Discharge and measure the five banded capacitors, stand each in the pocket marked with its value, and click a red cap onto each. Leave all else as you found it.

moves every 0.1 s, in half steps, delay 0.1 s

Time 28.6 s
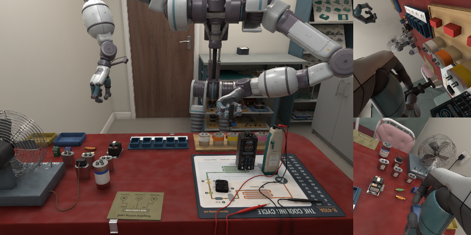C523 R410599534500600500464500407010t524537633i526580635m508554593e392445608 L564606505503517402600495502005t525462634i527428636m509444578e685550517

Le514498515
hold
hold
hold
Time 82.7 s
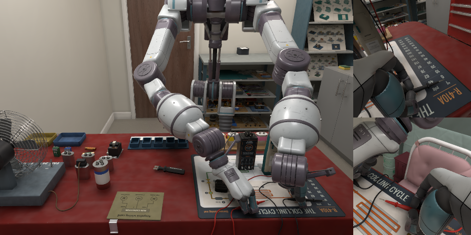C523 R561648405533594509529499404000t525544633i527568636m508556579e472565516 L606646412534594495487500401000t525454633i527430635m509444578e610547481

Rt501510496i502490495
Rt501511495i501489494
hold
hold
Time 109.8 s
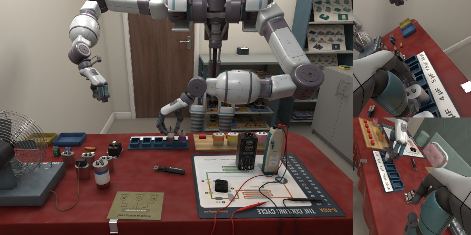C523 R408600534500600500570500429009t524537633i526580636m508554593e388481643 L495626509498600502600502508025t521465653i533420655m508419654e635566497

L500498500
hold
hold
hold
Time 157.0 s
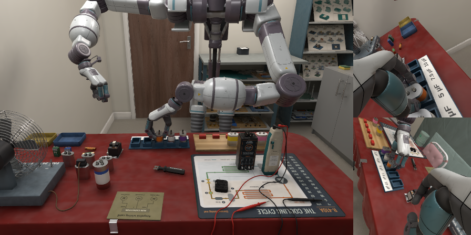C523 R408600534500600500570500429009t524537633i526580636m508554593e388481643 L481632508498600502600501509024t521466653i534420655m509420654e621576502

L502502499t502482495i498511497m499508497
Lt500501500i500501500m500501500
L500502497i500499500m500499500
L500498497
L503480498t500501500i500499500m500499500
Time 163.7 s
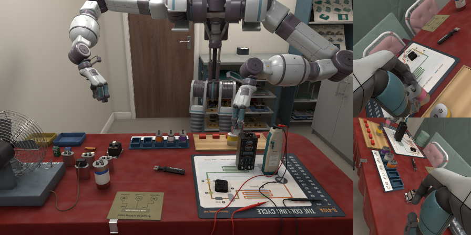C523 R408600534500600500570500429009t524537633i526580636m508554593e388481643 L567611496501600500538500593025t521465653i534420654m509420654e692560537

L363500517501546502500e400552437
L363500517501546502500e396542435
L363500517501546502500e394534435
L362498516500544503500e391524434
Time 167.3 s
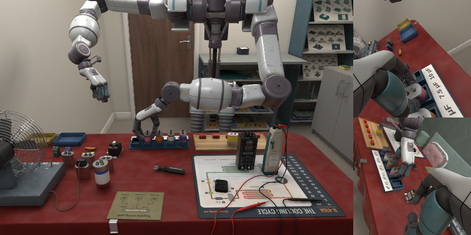C523 R408600534500600500570500429009t524537633i526580636m508554593e388481643 L467632508499600500600501506025t521465653i534420654m509420654e607579503

L502498499
hold
hold
hold
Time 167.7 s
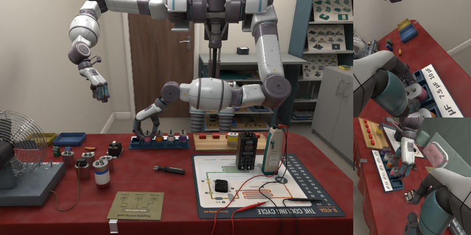C523 R408600534500600500570500429009t524537633i526580636m508554593e388481643 L467632508499600500600501506025t521465653i534420654m509420654e607579503

hold
Lt503478494i498512497m499511496
Lt501495499i499503499m500503499
L502498499t500501500i500499500m500499500
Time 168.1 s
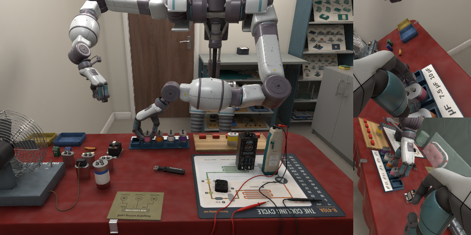C523 R408600534500600500570500429009t524537633i526580636m508554593e388481643 L467632508499600500600501506025t521466653i534420655m509420654e607579503

L503494500
L501476502t500501500
L504454499500498500500i500500499m500500499
L524436499500488500500t500503500i500497500m500497500
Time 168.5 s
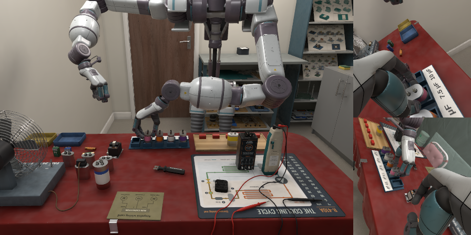C523 R408600534500600500570500429009t524537633i526580636m508554593e388481643 L467629508499600500600501506029t521468653i534418655m509418655e607578503

L554440499500476500500
L591462502500462500500t500502500m500497500
L620486500502450499500e609528546
L636500501502444499500t500499500e617532560
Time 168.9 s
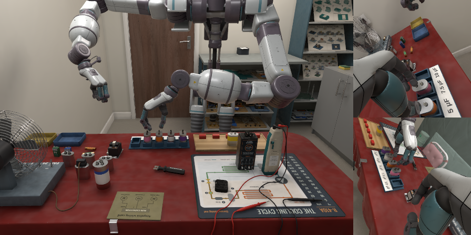C523 R408600534500600500570500429009t524537633i526580636m508554593e388481643 L480618508499600500597501526035t521470653i534415655m510415654e616579504

L637502500499442498500e615528567
L636502501499442498500i499500500e607524573
L633502501500442497500e602516573
L634502499500442497500e596510575
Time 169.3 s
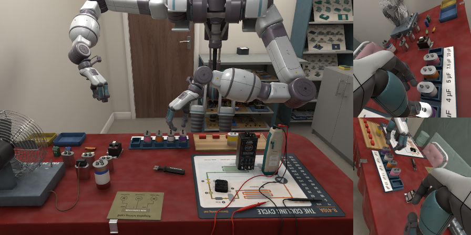C523 R408600534500600500570500429009t524537633i526580636m508554593e388481643 L507618507498600500579501561034t521469653i534415655m510415654e640584517

L634502499500442497500e594504575
L636502498499442496500e590498573
L636502498499442496500e586492571
L636504501499442496500e582486569
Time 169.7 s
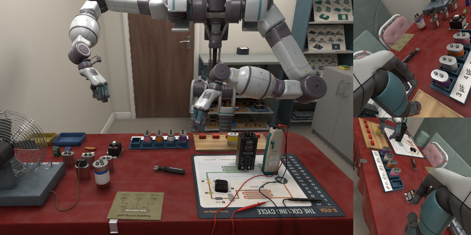C523 R408600534500600500570500429009t524537633i526580636m508554593e388481643 L534618507498600500548500587034t521469653i533415655m510415654e660585532

L633504501499444496500e578480567
L619502499499448496500e568478557
L603504498500456497500e555478546
L577506500500466497500e541482534
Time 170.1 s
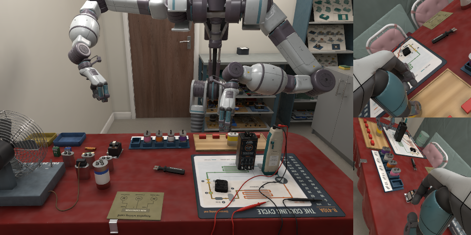C523 R408600534500600500570500429009t524537633i526580636m508554593e388481643 L560618507499600500513500599034t521469653i533415655m510415654e677581546

L554508499500476497500e525488524
L527504500
L511506502500496497500
hold
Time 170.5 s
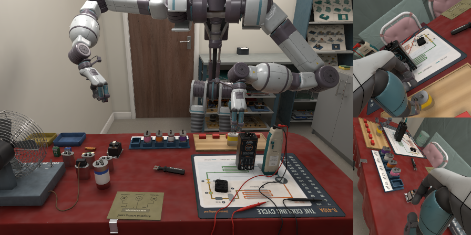C523 R408600534500600500570500429009t524537633i526580636m508554593e388481643 L569619507499600500499500600034t521469653i533415655m510415654e683577551

L499500498
hold
L500508500t500504500i500496500m500496500
L500522500t500505500i500495500m500495500
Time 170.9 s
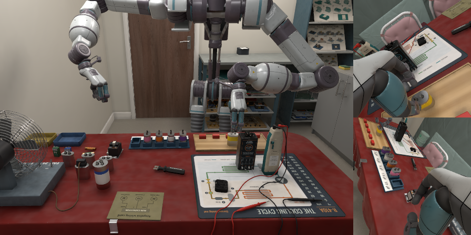C523 R408600534500600500570500429009t524537633i526580636m508554593e388481643 L569619507500600500499500600034t521469653i533415655m510414654e683578551

L500536500
L500544500
L500544500
L500536500
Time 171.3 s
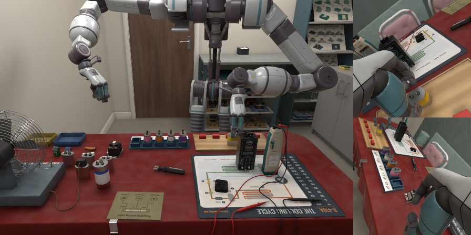C523 R408600534500600500570500429009t524537633i526580636m508554593e388481643 L569627507500600500499500600044t521474653i533410655m510410654e683578553

L500524500e501498502
hold
L502502499
hold
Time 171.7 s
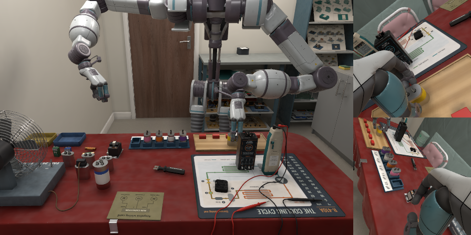C523 R408600534500600500570500429009t524537633i526580636m508554593e388481643 L569631507500600500499500600044t521474653i533410655m510410654e683578554

hold
Lt500498500i500502500m500501500
Lt500494500i500506500m500505500
hold
Lt500496500i500506500m500505500
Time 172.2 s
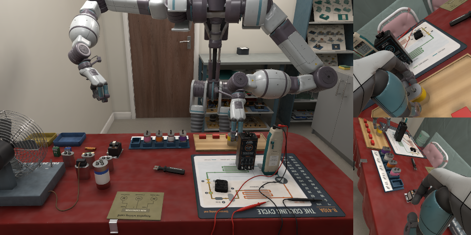C523 R408600534500600500570500429009t524537633i526580636m508554593e388481643 L569631507500600500499500600037t521471653i533414655m510413654e684578554

Lt500497500i500506500m500505500
Lt500497500i500506500m500505500
Lt500501500i500501499m500505500
Li500500499m500505500
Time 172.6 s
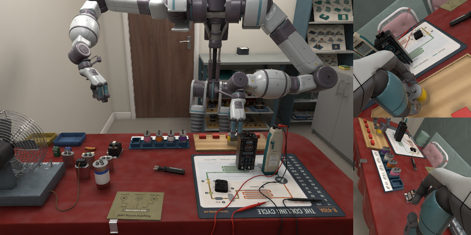C523 R408600534500600500570500429009t524537633i526580636m508554593e388481643 L569631507500600500499500600029t521468653i534419655m510419654e684578554

Lt501493499i500505499m499502499
Lt502479495i499512498m499507497
Lt502473493i498514497m499509496
Li498513496
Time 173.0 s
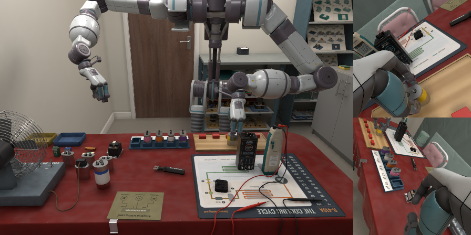C523 R408600534500600500570500429009t524537633i526580636m508554593e388481643 L569631507500600500499500600026t521467653i534421655m509420654e684578554

L500498500t503474493i498514496m499511496
L500480493t503474492i498515495
L501458484t504473491
L498430474t504471491i498516495m500513495
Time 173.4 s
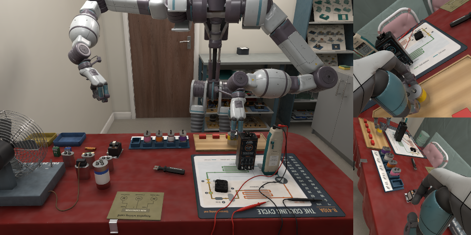C523 R408600534500600500570500429009t524537633i526580636m508554593e388481643 L569628506500600500499500600025t520466653i534421655m508420654e684578554

L493414470500502500500t504469490i498517495e490492457
L459418476500516500500t505466488i497519494m499515494e467502442
L421438484499530498500i497519493m499516493e444516435
L388466497500542500500e422530436
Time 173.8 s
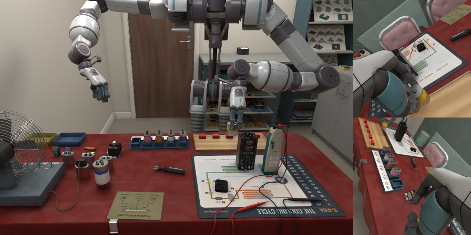C523 R408600534500600500570500429009t524537633i526580636m508554593e388481643 L565613501500600500506500600025t521466653i534421655m509420654e681577546

L375488503500548500500e417530440
L370500510501550502500e414528442
L370498510501550502500e414520442
L371498511501550502500e412514443
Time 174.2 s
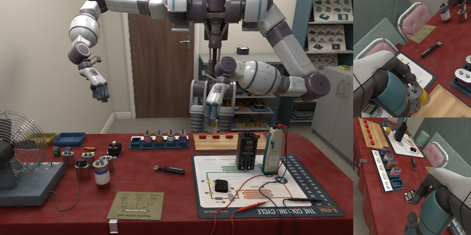C523 R408600534500600500570500429009t524537633i526580636m508554593e388481643 L540610502501600500538500593025t521466653i535421655m510421654e664583533

L370500510500550503500e412508443
L370500510500550503500e410502443
L370500510501550502500e408498444
L372498509502550503500e406492445
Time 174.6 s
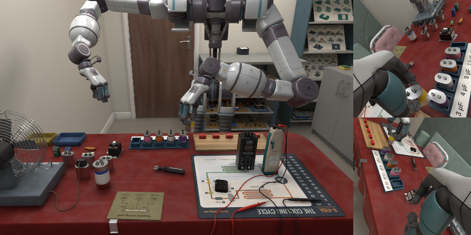C523 R408600534500600500570500429009t524537633i526580636m508554593e388481643 L514610504501600499567500574025t521466653i535421655m510421654e645585521

L372500509502550503500e405488446
L373502510502550503500e403482447
L370500510501550504500e398476451
L372500509501550504500t506465487i496519493e395472453
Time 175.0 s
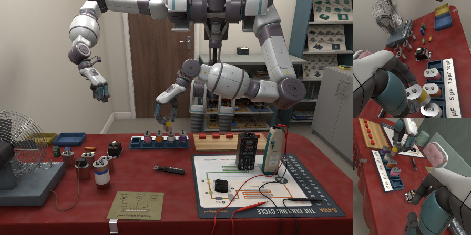C523 R408600534500600500570500429009t524537633i526580636m508554593e388481643 L488610506501600500589499547025t521466653i535421655m510421654e625583510

L372500509501550502500e392468459
L372504509501548502500e388466464
L380512507501544504500
L415540506502532503500
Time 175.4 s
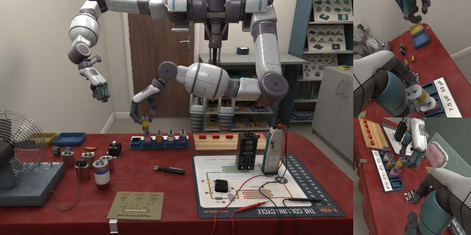C523 R408600534500600500570500429009t524537633i526580636m508554593e388481643 L462611508501600499599499514024t521466653i534421655m510421654e602576501

L452562503502520503500
L483564500
L496550501
L502528499
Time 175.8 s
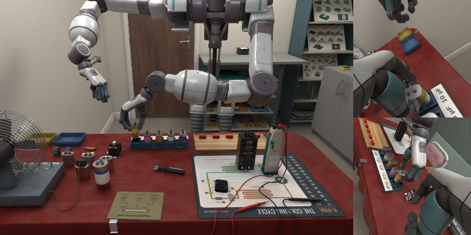C523 R408600534500600500570500429009t524537633i526580636m508554593e388481643 L452621509501600500600499501024t521466653i534421655m510421654e591575501

hold
hold
L500502500
hold
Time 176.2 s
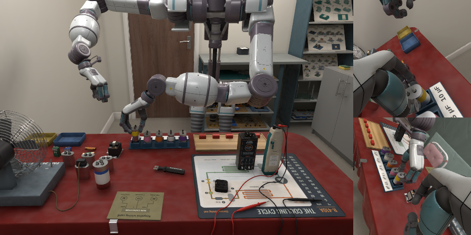C523 R408600534500600500570500429009t524537633i526580636m508554593e388481643 L453624508500600500600500501024t521466653i534421655m510421654e592577503

hold
hold
L500504497500494503500
L502508496501486504500
L502512499502488503500
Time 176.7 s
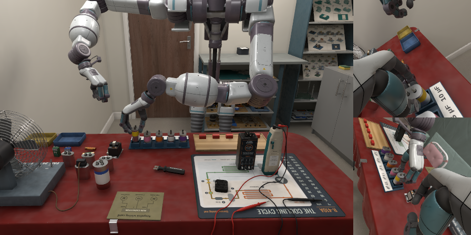C523 R408600534500600500570500429009t524537633i526580636m508554593e388481643 L453624508499600500600501503024t521466653i534421655m510421654e592577503

L500510500
L500510500
L500512500
L500514500
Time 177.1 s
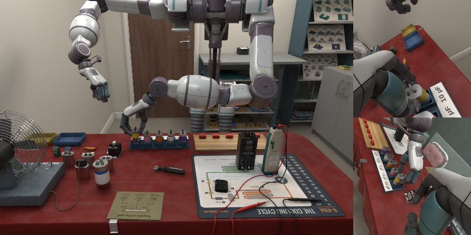C523 R408600534500600500570500429009t524537633i526580636m508554593e388481643 L453626508498600501600502508024t521466653i534421655m510420654e593579505

L500514500
L503512500t506466488i497521493m498515494
L501512502
L500512500
